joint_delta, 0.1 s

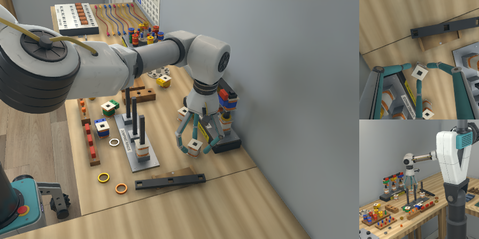R joints 53 40 -66 71 64 -79 -96, 632 -354 33, 0 0 -100, -56 83 0, 51, tips 0 -32 199, 28 16 200, -28 16 200. Torso joints 498. Base. Camera 285 -829 630, 39 65 -65, 89 -45 8

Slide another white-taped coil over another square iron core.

R500499500499500500500489t500504500i496497500m504497500
